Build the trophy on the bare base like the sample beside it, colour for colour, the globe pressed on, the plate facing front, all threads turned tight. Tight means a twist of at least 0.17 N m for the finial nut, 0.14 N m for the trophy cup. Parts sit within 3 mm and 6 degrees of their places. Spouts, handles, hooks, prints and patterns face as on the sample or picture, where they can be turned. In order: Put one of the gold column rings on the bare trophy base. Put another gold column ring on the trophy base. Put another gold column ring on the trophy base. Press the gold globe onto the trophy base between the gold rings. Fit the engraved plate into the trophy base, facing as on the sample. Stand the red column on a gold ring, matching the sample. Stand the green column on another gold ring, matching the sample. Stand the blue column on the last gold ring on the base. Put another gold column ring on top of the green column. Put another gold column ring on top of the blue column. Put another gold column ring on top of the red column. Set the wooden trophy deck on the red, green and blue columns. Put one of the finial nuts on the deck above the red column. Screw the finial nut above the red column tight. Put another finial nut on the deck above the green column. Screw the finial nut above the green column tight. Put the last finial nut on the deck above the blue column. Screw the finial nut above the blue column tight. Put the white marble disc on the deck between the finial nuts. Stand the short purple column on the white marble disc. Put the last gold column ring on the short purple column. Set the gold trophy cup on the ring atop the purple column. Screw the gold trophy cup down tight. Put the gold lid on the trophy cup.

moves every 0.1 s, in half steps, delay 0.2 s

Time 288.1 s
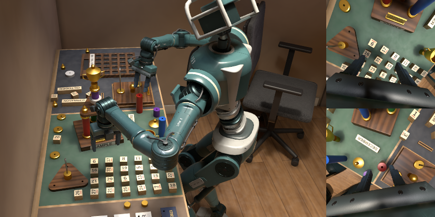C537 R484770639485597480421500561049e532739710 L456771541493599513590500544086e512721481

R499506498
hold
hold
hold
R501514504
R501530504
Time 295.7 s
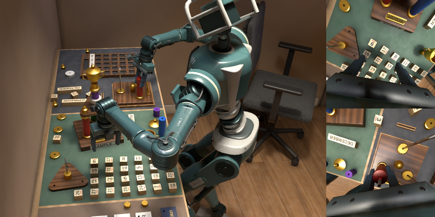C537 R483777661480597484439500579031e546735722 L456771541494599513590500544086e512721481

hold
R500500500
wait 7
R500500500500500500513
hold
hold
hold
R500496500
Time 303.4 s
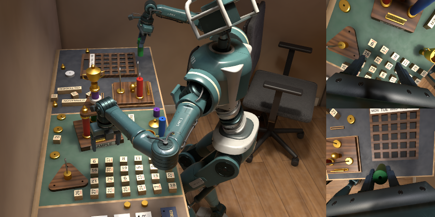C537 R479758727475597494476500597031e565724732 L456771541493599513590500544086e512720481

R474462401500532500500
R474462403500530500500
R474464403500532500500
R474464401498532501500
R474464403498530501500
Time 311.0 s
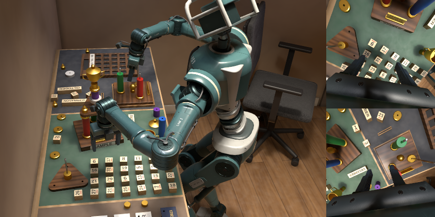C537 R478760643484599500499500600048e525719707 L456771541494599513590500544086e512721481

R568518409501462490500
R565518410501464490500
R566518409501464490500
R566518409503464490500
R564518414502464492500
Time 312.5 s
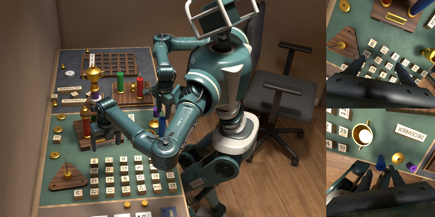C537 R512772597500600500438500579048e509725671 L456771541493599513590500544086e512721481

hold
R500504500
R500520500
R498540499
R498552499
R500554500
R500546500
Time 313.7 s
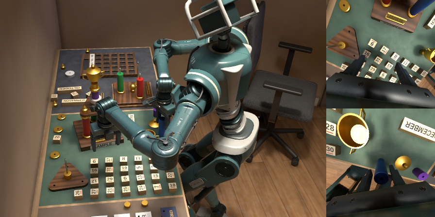C537 R512787596500600500439500579048e511732671 L456771541493599513590500544086e512721481

R500500500500500500460
R500500500500500500460
R500500500500500500466
hold
hold
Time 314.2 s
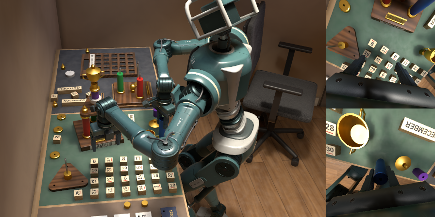C537 R512787596500600500439500579031e511732671 L456771541493599513590500544086e512721481

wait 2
R500480500
R499460502
R496446513500502500500
R493444531501508498500
R485450558501516498500
R481462582500520500500
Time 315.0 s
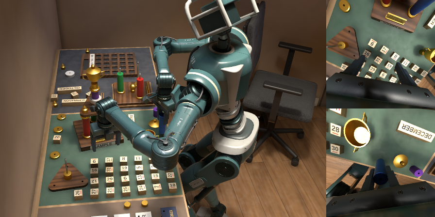C537 R511778598500600500440500580031e510727674 L456771541493599513590500544086e512721481

R479468596500524500500
R478468598500524500500
R476466597502526499500
R476466597502528499500
R476466597500530500500
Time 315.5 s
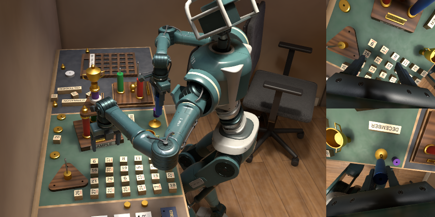C537 R506768621500600499457501590031e518722696 L456771541494599513590500544086e512721481

R476466597500530500500e553470569
R475464595502532499500e555456563 Le500500500
R473460594502534501500e556462558
R473458594500534500500e555472549
R471458594500534500500e551480541
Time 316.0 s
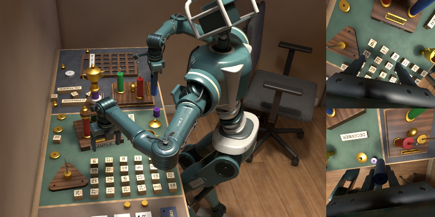C537 R500759647500600500484500599031e533714715 L456771541493599513590500544086e512721481

R470456591502536501500e543474531
R469456587502536499500e537464523
R468454582502534499500e529460515
R468454576502532501500
R473460565502528501500e519474507
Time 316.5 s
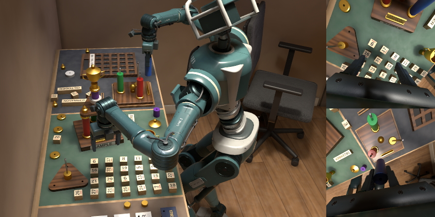C537 R491746673501600500519500598031e544706723 L456771541494599513590500544086e512721481

R479468552500522500500e514468502
R484484535500514500500e510476501
R490500522502510501500
R495506511
R499504504
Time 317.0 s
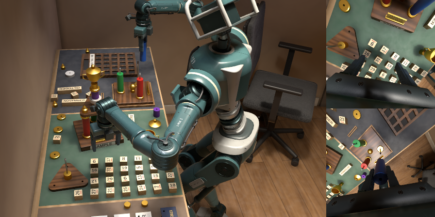C537 R486739685501600500536500593031e547701724 L456771541494599513590500544086e512721481

hold
R500502500
hold
hold
hold
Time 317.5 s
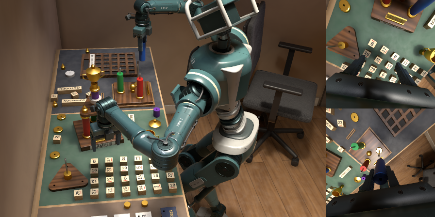C537 R485740686501600500537499593031e547701724 L456771541493599513590500544086e512721481

R493500502499500502500
R486502506
R481504507498500501500
R479506507498500501500
R482504505
R488504505499500502500
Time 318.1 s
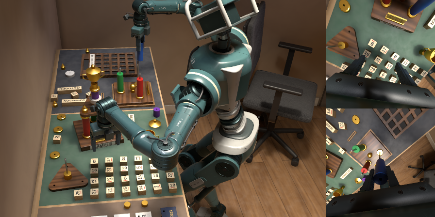C537 R481741687499600499537501593031e546702723 L456771541493599513590500544086e512721481

R495506503
R499510502
R500514500
R500516500
hold
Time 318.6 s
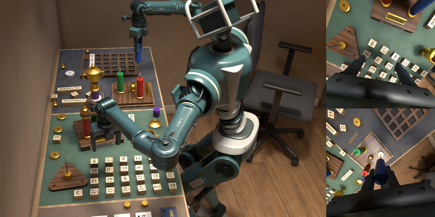C537 R480743688499600499537502593031e545703723 L456771541493599513590500544086e512721481

hold
R501500498
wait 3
R500508500
R500516500
R500518500
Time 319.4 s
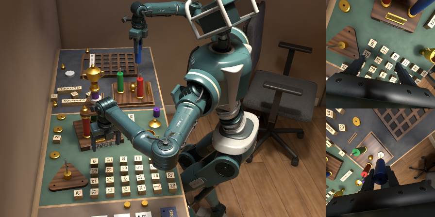C537 R480745687499600499537502593031e545704723 L456771541493599513590500544086e512721481

R500514500
hold
hold
R498506501
hold
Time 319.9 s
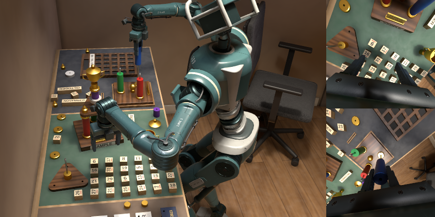C537 R480747687498600499537502593031e545705724 L456771541493599513590500544086e512721481

R498506499
R501506498
hold
R502504501
hold
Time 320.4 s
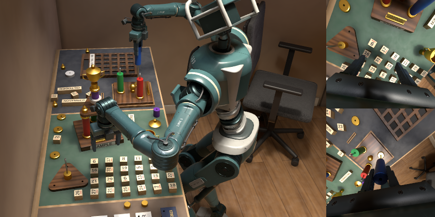C537 R480747687499600499537501593031e545705724 L456771541493599513590500544086e512721481

R501504502
R499504502
R497506503
R498506501
R500508500
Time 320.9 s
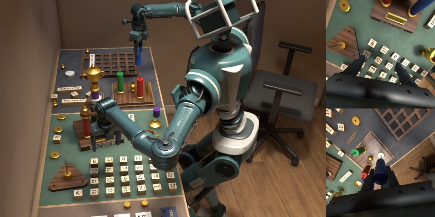C537 R480747688499600498537502593031e545705724 L456771541493599513590500544086e512721481

hold
hold
R498506499
R498504499
R499504498
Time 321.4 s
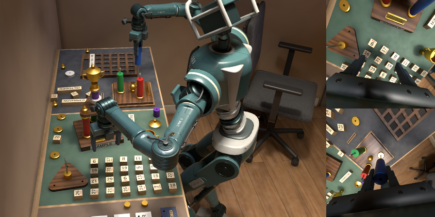C537 R480747688499600499537502593031e545705724 L456771541493599513590500544086e512721481

R501504496
R503504497
R504504499
R501504502
R501504504
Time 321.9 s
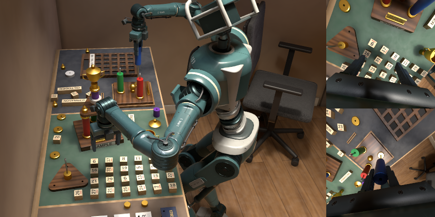C537 R480747687498600499537501593031e546705724 L456771541494599513590500544086e512721481

R499504504
R497504503
R496502499
R499502498
R501504498
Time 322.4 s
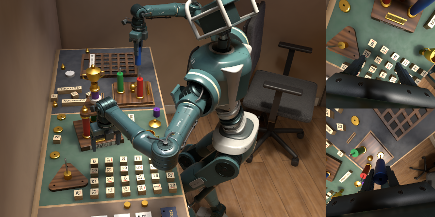C537 R480748688499600499537502593031e545705724 L456771541493599513590500544086e512721481

hold
hold
hold
R500510500
R500530500
R500550500
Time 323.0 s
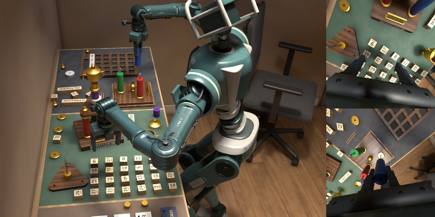C537 R480749688499600499537502593031e545706724 L456771541493599513590500544086e512721481

R500564500
R501574498
R501576498
R501570498
R501562498
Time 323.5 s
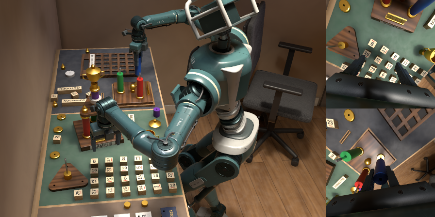C537 R480766687499600499537501593031e546713725 L456771541493599513590500544086e512721481

R501550498
R501532498
R501516498
R501506498
hold
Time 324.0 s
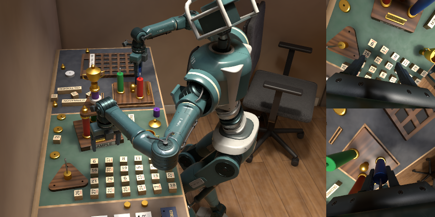C537 R480777687499600499537501593031e546718725 L456771541493599513590500544086e512721481

hold
R500500500500500500500
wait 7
R500500500500500500513
hold
hold
hold
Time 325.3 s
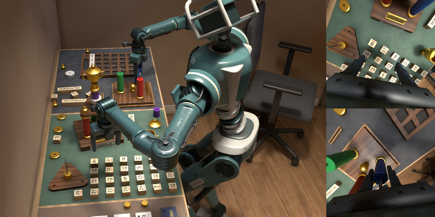C537 R480777687499600499537501593044e546718725 L456771541493599513590500544086e512721481

R500496500
R500480500
R500460500
R500440500
R498430499
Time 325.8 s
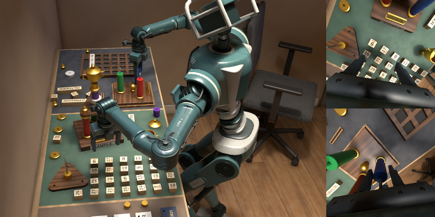C537 R480773687499600499537501593044e546717725 L456771541494599513590500544086e512721481

R498428499
R493436502501496502500
R484458504503490505500
R474482505504484509514
R460500507504478514500
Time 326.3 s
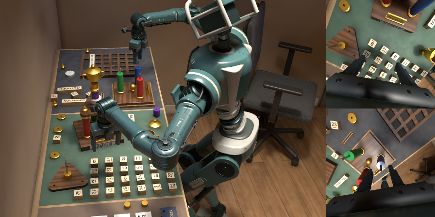C537 R478756688496600501533501594044e545710724 L456771541493599513590500544086e512721481

R454508510505472518500
R450514509505468520500
R446516506504468522500
R445520503502470521500
R444524501500470523500
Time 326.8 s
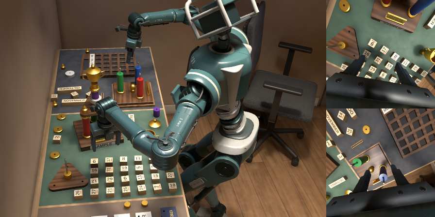C537 R465759690478598501507500600058e543712723 L456771541493599513590500544086e512721481

R442528498498470522500
R441530494498470522500
R442530492498472522500
R441530494495472524500
R441532494493472523500
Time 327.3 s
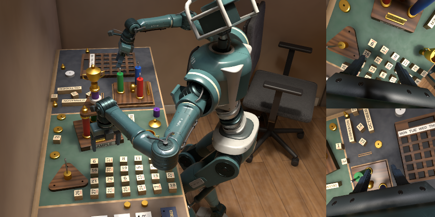C537 R451766689462592492482501598058e541719721 L456771541493599513590500544086e512721481

R443538490493470523500
R443542488491470523500
R443544490490472522500
R445548490490472520500
R449546490491474518500
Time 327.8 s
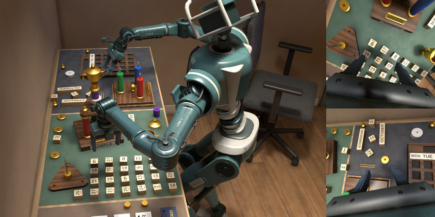C537 R435776687448581474456501590058e537729717 L456771541493599513590500544086e512721481

R457540490491478516500
R465536492492480514500
R475534493495486511500
R485532496496492505500
R492520498
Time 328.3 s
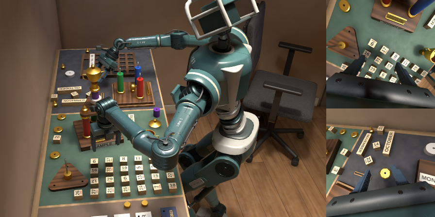C537 R425787684445572457440501580058e530740706 L456771541493599513590500544086e512721481

R498510499499498502500
hold
R499502502
hold
hold
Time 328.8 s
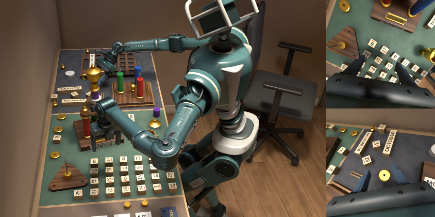C537 R424790684444570456438501579058e528741704 L456771541493599513590500544086e512721481

hold
R499512504
R498526506
R498536506
R497536503
R498530501
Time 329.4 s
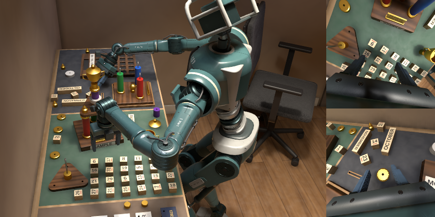C537 R423796685444570456438501579058e527743701 L456771541493599513590500544086e512721481

R500520500
R502510501
hold
hold
R500500500500500500460
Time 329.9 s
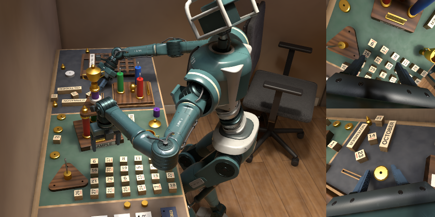C537 R423799685444570456438501579058e526745699 L456771541493599513590500544086e512721481

R500500500500500500460
R500500500500500500460
R500500500500500500460
R500500500500500500460
R500500500500500500490
R500500500500500500490
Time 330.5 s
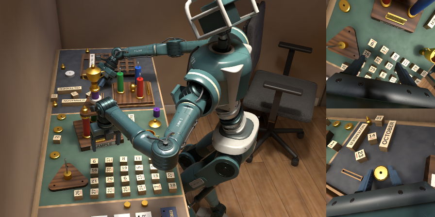C537 R423800685444570456438500579041e526745699 L456771541493599513590500544086e512721481

R500500500500500500490
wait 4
R500480500
R500460500
R506442502500496500500
R519434499500490500500
R537422500500482500500
R554420499501476498500
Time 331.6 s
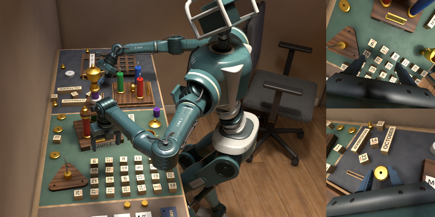C537 R425788685446570454436500577041e529741705 L456771541494599513590500544086e512721481

R565418498500472500500
R571420493498470499500
R574422490498472499500
R575422486501472498500
R573430483501474498500
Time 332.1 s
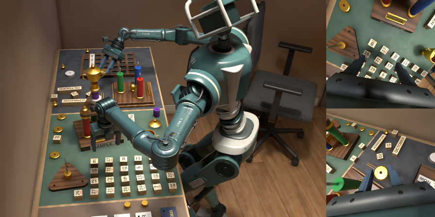C537 R440769685457571444421500561041e540733718 L456771541494599513590500544086e512721481

R569440482498474499500
R561452484498476499500
R549462487498480499500
R536480490498486499500
R523496494500492500500
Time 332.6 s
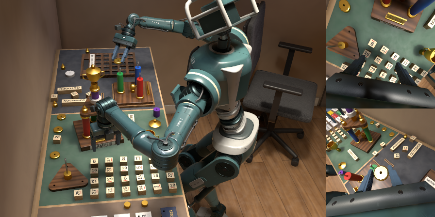C537 R459752680471571436409500541041e547729724 L456771541494599513590500544086e512721481

R511504497500496500500
R505504497
hold
R500502500
hold
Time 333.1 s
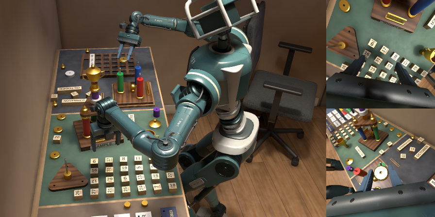C537 R462752679474571434407500538041e549729725 L456771541494599513590500544086e512721481

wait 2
R496502491e496494499
R493502481
R489502474
R487504471
R489504472
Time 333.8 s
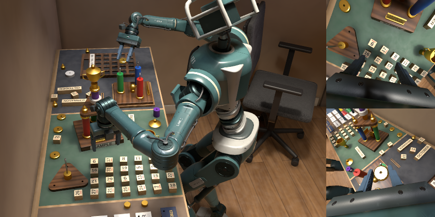C537 R461753677473571434407500538041e548729724 L456771541493599513590500544086e512721481

R490504476
R491504481
R494504486
R498506493
R499510498
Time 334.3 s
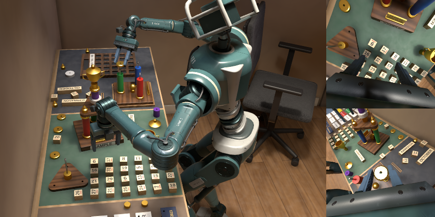C537 R458754670474571434407500538041e544729722 L456771541494599513590500544086e512721481

R500512500
R500514500
R500516500
R500518500
R500518500
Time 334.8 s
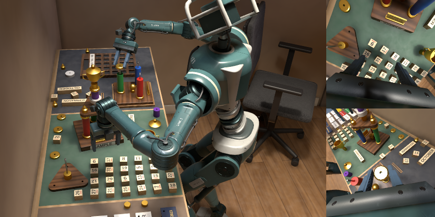C537 R458757670474571434407500538041e545731722 L456771541493599513590500544086e512721481

R500518500
R500512500
hold
hold
R500502500
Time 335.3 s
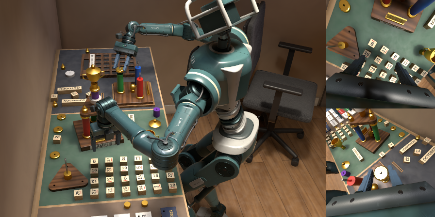C537 R458761670474571434407500538041e545732722 L456771541493599513590500544086e512721481

R500510500
R500520500
R500522500
R500518500
hold
hold
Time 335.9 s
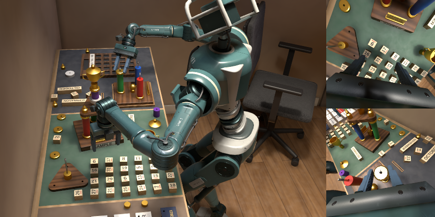C537 R458764670473571434407500538041e545734722 L456771541494599513590500544086e512721481

R500502500500498500513
hold
R500502500
hold
R501498502 L498500501
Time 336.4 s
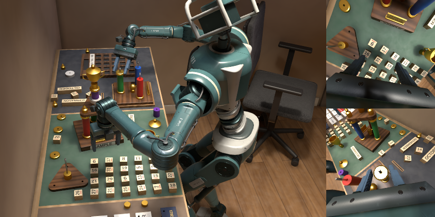C537 R458765670474571434407500537054e545734721 L456771541494599513590500544086e512721481

R505484512 L481506507504496501500
R509468521 L461512514507490504472
R513456533501504498500 L436518521510484507500
R520454545502506499500 L415524528514480508500
R533458559504514499500 L403528533516476509500
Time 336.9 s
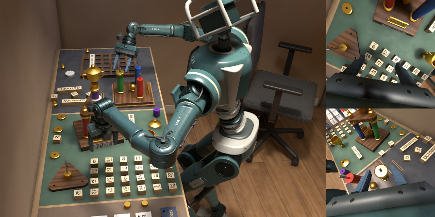C537 R460760674474571435407501538054e547732723 L448774544490598517587500549076e507718483

R546466571507524496500 L399528534516474511500
R552470579508532494500 L396528535515474513500
R556472580508532494500 L399528534515476515500
R557476583508532494500 L401526532515476515500
R559476583509534492500 L404524531515476515500
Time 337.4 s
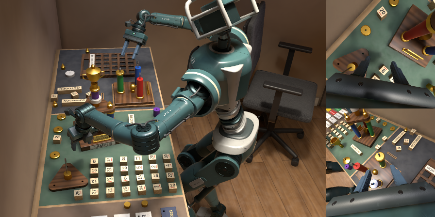C537 R470751691464575445416500555054e564725732 L424780552478594526575500566058e491712492

R559474583509534492500 L416522526513480514500
R559472583509534492500 L427522521509484513500
R559474583507534491500 L448522516506488508500
R559476583507534491500 L468522512505492505500
R561474584507534490500 L484518504
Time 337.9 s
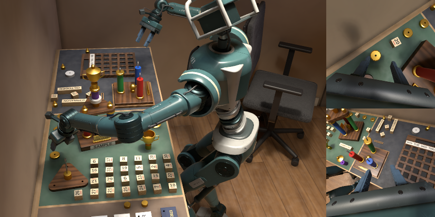C537 R486744713455581464438500578054e585720735 L402787558463588530562500578058e480713503

R560474582505532489500 L494508500501498502500
R555476578505530491500
R549480568504528493500 L499502502
R538484550504520493500 L500502500
R524490532502512494500
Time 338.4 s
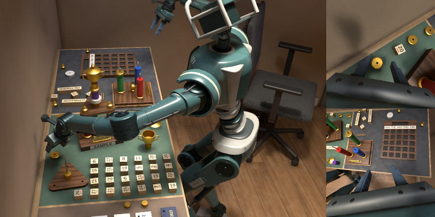C537 R502737734453586482464500593054e598716735 L399790559460586530560500580058e478714505

hold
R503498505500502500500
R500500500
hold
L500502500
L497514497
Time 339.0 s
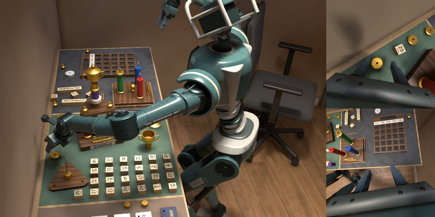C537 R506735740454588486471500596054e599715734 L399790559460586530560500580058e478714505

L495528495
L496536493
L497538495
L499530498
L500522500
